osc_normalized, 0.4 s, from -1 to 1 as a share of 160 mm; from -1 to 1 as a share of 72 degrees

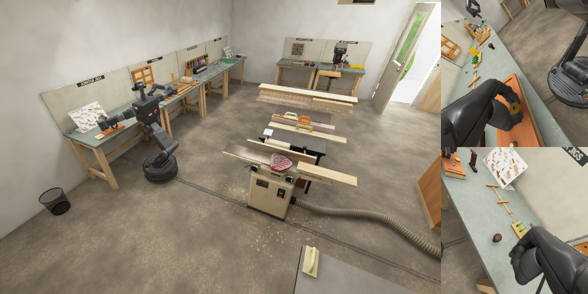R 336 -430 1068, 0 0 -100, 88 47 0, 0, tips 21 44 80, 17 48 125, 6 44 75, -10 40 67, -22 38 60. L 394 246 908, 0 0 -100, 3 100 0, 18, tips 17 -30 124, 23 -62 126, 6 -64 126, -9 -40 58, -21 -40 53. Base. Camera -1912 1685 2289, 36 -72 -59, -90 -44 -1

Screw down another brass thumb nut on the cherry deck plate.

[0.003, 0.002, 0.000, 0.000, 0.000, 0.000, 1.00, 0.000, 0.000, 0.000, 0.000, 0.000, 0.000, 0.000, 0.000, 0.000, 0.000, 0.000, 0.000, 0.000, 0.000, 0.000, 0.005, 0.005, -0.004, 0.001, 0.007, -0.653, 0.93, 0.000, 0.000, 0.000, 0.000, 0.000, 0.000, 0.000, 0.000, 0.000, -0.006, -0.005, -0.009, -0.006, -0.011, -0.010, 0.000, 0.000, 0.000]
